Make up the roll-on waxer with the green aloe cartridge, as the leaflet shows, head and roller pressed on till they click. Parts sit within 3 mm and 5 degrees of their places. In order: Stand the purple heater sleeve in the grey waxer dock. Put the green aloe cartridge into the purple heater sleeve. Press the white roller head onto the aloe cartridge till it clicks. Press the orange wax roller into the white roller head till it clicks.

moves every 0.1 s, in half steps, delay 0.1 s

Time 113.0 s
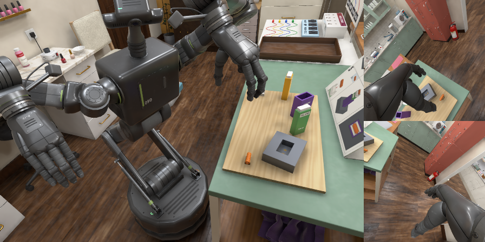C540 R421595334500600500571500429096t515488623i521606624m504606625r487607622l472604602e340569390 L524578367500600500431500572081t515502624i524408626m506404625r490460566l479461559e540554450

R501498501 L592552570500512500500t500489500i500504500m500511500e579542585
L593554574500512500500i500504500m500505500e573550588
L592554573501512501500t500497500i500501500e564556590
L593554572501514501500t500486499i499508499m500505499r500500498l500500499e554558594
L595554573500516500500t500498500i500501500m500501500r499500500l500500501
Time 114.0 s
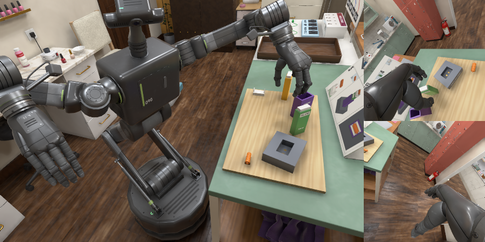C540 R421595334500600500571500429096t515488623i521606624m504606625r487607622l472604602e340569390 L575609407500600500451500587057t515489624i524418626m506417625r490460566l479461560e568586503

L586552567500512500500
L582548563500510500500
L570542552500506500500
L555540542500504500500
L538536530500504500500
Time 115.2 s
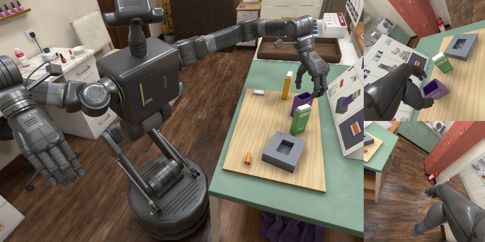C540 R421595334500600500571500429096t515488623i521606624m504606625r487607622l472604602e340569390 L598626425500600500460500591057t515489624i524418626m506417625r490460566l479461560e566598519

L499496499
hold
hold
hold
L500512500t500495500i500504500m500504500
L499524499i500505500m500505500
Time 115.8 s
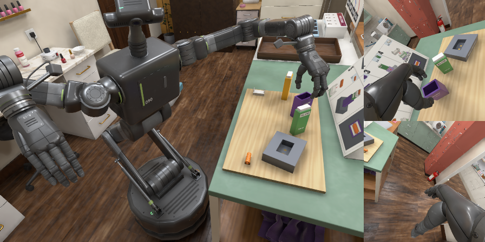C540 R421595334500600500571500429096t515488623i521606624m504606625r487607622l472604602e340569390 L598626425500600500460500591057t515489624i524418626m506417625r490460566l479461560e566598519

L499536499t500495500i500505500
L499540501t500496500i500505500m501505500e498506507
L499536501t500496500i500505500m501505500e497500508
L500526500t500496500i500505500m500505500e498504504
L500512500t500496500i500506500m500505500
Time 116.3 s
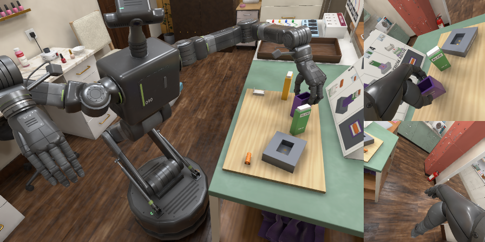C540 R421595334500600500571500429096t515488623i521606624m504606625r487607622l472604602e340569390 L598636425500600500460500591041t515482624i524427626m507426625r490460566l479461560e565600520

Lt500496500i500506500m500505500
Lt500496500i500506500m500505500
Lt500496500i500501500m500505500
Lt500499500i500502500m500501500
Lt500490498i499506498m500504498r500500499l500500499
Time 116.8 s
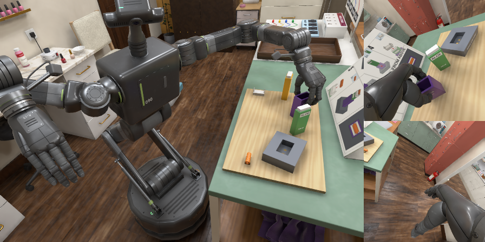C540 R421595334500600500571500429096t515488623i521606624m504606625r487607622l472604602e340569390 L598636425500600500460500591034t515479625i524431626m506431626r490460566l479461560e565600521

Lt501480495i499511497m499508497r500500497l501500497
Lt502473492i498514496m499511496
Lr500500497
Li498515496m500512496r500500497l501500497
hold
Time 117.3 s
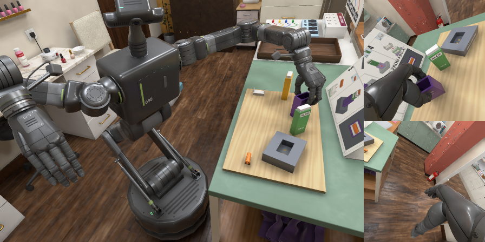C540 R421595334500600500571500429096t515488623i521606624m504606625r487607622l472604602e340569390 L598636425500600500460500591031t515477624i523432625m506431625r490460563l479461557e565600521

L500494500r500500497
L500474500501498499500r500500497l500500498
L499446499
L497414497500494500500r500499497l500500498
L496392493500488500500
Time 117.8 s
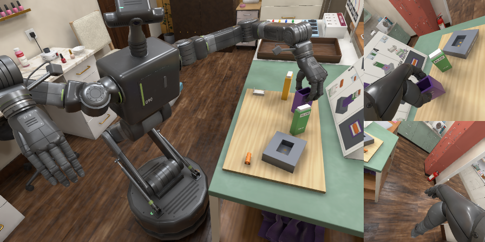C540 R421595334500600500571500429096t515488623i521606624m504606625r487607622l472604602e340569390 L598629425500600500458500591031t515477624i524432626m507432625r490460559l479461553e565599520

L489380483500486500500e507454463
L480380472500484500500r499499499l500499499e503444453
L468390453500482500500
L456408435500480500500
L444444416500480500500r500498499l500499499
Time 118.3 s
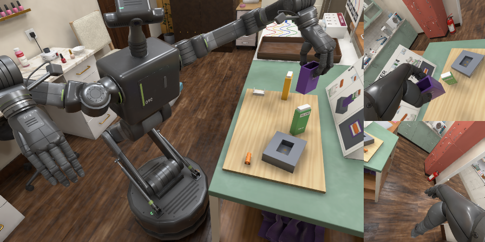C540 R421595334500600500571500429096t515488623i521606624m504606625r487607622l472604602e340569390 L593599417500600500445500584031t515477624i524432626m507432625r490459557l478460552e567587509

L436478401500478500500
L432508397500478500500e492466409
L433524398500480500500e488472410
L436538404500482500500e486484415
L441550413500482500500
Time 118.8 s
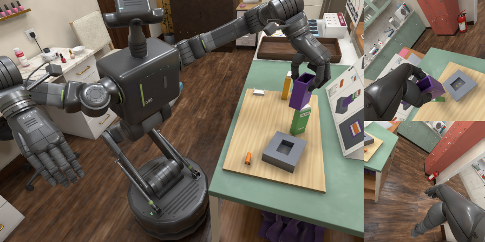C540 R421595334500600500571500429096t515488623i521606624m504606625r487607622l472604602e340569390 L576598391500600500431499572031t515477624i524432626m507432625r490457556l478459551e566576485

L455570433499484499500t504474493l500499500
L471580456499486499500
L487578480499490501500
L493568493499492501500e505524487
L497552500e504514499
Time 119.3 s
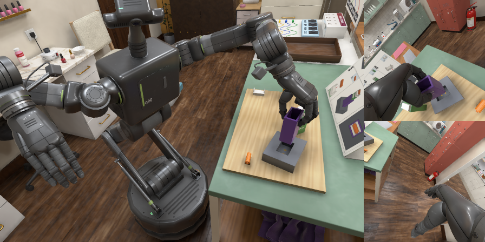C540 R421595334500600500571500429096t515488623i521606624m504606625r487607622l472604602e340569390 L567617377500600500422500563031t516477624i524432626m507432625r490457556l478458551e564580470

L499540501500498500500
L500520503
hold
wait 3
L503498503
L503498506t502474492
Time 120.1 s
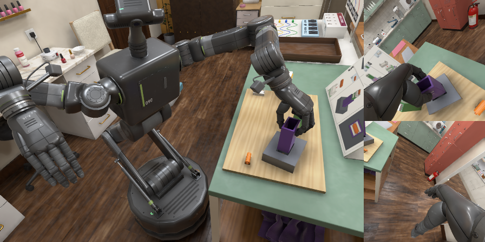C540 R421595334500600500571500429096t515488623i521606624m504606625r487607622l472604602e340569390 L567625376500600500421500561031t516477625i524432626m507432625r490457556l478458551e565583469

hold
L501496504
hold
hold
L500500503
L500504503
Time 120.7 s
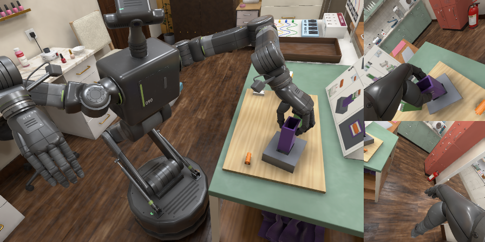C540 R421595334500600500571500429096t515488623i521606624m504606625r487607622l472604602e340569390 L567625377500600500421500561031t516477624i524432626m507432625r490457556l478458551e565583470

L500508503
L500508503
L500508503
L500510503499500501500
L500510503
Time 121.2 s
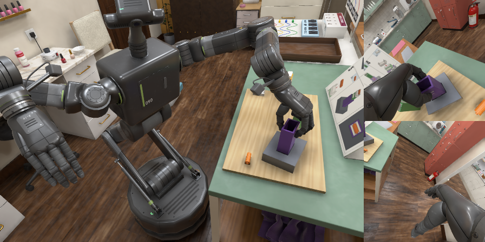C540 R421595334500600500571500429096t515488623i521606624m504606625r487607622l472604602e340569390 L567627377500600500421500561031t516477624i524432626m507432625r490457556l478458551e566584470

L501508501
L501508501
L500510503
L500510503
L501508501
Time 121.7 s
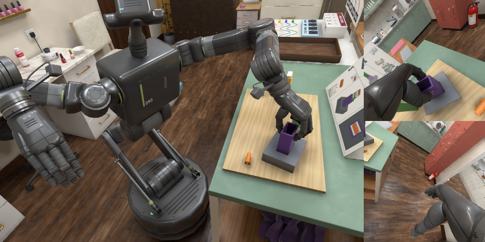C540 R421595334500600500571500429096t515488623i521606624m504606625r487607622l472604602e340569390 L567631377499600500421499561031t516477624i524432626m507432625r490457556l478458551e566586470

L501508501
L500508503
L500506503
L501502504
hold
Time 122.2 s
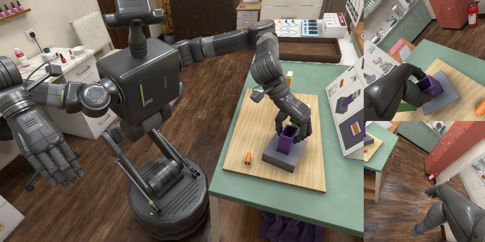C540 R421595334500600500571500429096t515488623i521606624m504606625r487607622l472604602e340569390 L567633377499600500421500561031t516477624i524432626m507432625r490457556l478458551e567587470

L500498503
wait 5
Lt500486497i499507498m500506498
Lt499500500i500501500m500501500
L501496501t500501500i500499500m500499500
L501490501t500501500i500498500m500498500
L501470504t501501500i500498500m500498500
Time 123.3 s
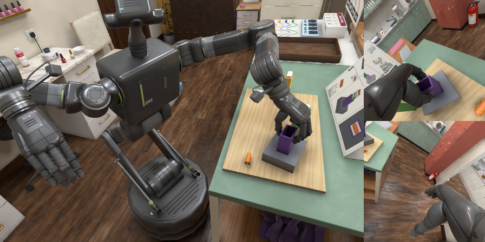C540 R421595334500600500571500429096t515488623i521606624m504606625r487607622l472604602e340569390 L567633377499600500421500561034t515480625i524431626m507431625r490457556l478458551e567587470

L507450510500502500500t500502500i500497500m500497500
L527444535500518500500t500507500i500491500m500492500r500502503l501502502
L549450561500538500500t500506500r500503504l500501503e515496581
L562456576499552499500t500503500r500500505l501502506e516506603
L563462578499558499500r500501503l500501504
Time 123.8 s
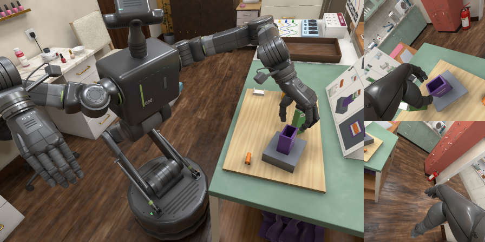C540 R421595334500600500571500429096t515488623i521606624m504606625r487607622l472604602e340569390 L574621385499600500433500575049t515486625i524422626m507422625r490459559l478459553e568585485

L558474572500554500500
L546488558500544500500r500500502l500500502
L534506542501528499500r500500502
L522520526501514499500
L509518513500506500500r500500502l501500501
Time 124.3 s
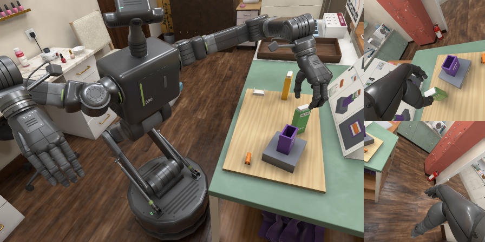C540 R421595334500600500571500429096t515488623i521606624m504606625r487607622l472604602e340569390 L586617400500600500465500594049t515485625i524421626m507422625r490459563l478460558e569590498

Lr500500502l501500501
Lr500500502
L500498500l500501501
L500500500t500497500i500503500m499503500
L500510500t500495500i500505500m499505500r500500501
L500522500t500495500i500506500m500505500
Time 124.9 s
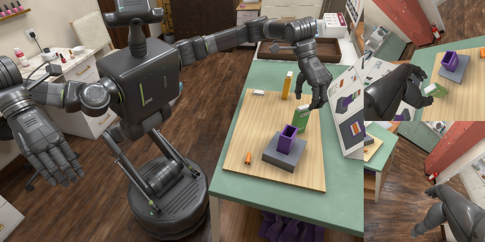C540 R421595334500600500571500429096t515488623i521606624m504606625r487607622l472604602e340569390 L587620402500600500468500595048t515485625i524421626m507422625r490460565l478461559e569592500

L500534500t500495500i500506500m500505500
L500538500t500495500i500506500m500505500
L501534501t500495500i500506500m500505500e500506508
L501524501500500500500t500495500i500507500m500505500
L499512501t500495500i500507500m500505500
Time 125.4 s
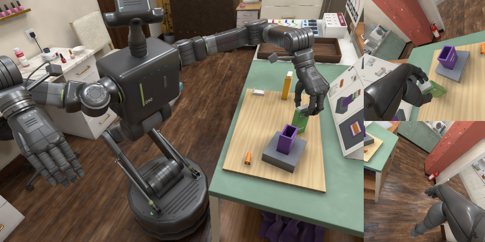C540 R421595334500600500571500429096t515488623i521606624m504606625r487607622l472604602e340569390 L587628402500600500468500595032t515477625i524431626m506430625r490460566l478461560e570595501

L499504501t499495500i500507500m500505500
Lt499494500i500507500m500505500
Lt500499499i500502499m500505500
Lt500497499i499504499m500501500
Lt502488497i499506498m500504498r500500499l501499499
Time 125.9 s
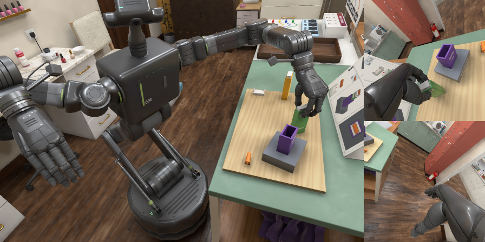C540 R421595334500600500571500429096t515488623i521606624m504606625r487607622l472604602e340569390 L587630402500600500468500595021t514474625i524438626m506437626r490460566l478461560e570595501

Lt502479494i498510497m500506496r500500497l501500497
Lt503475492i498512496m500509496
Lr500500497l501500497
Li498513496m499510496r500500497l501500497
L500494500
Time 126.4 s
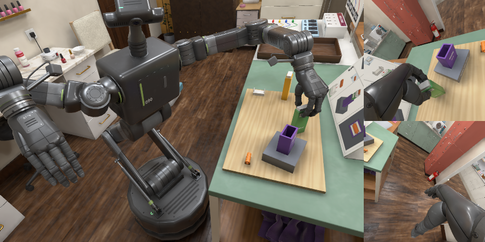C540 R421595334500600500571500429096t515488623i521606624m504606625r487607622l472604602e340569390 L587630402500600500468500595019t515472624i524439626m507437625r490460563l479461557e570595501

L500476500r500500497l500500498
L500452500500496500500r500500497l500500498
L499426499500486500500
L493408495500476500500r500499497l500499498
L485396484499468499500
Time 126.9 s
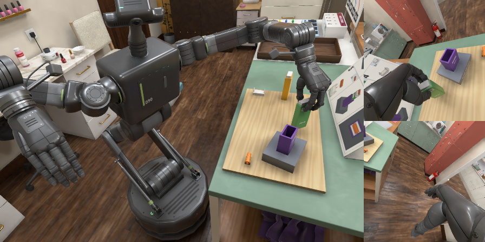C540 R421595334500600500571500429096t515488623i521606624m504606625r487607622l472604602e340569390 L587621401500600500463500593019t515472624i524439626m506437625r490460559l479461553e569592500

L477398475501464499500e486436450
L462414456501460499500e481434436
L449438439500460500500i498513495r499499499l500499499e478442423
L443470433500464500500e475452420
L447492437500472500500
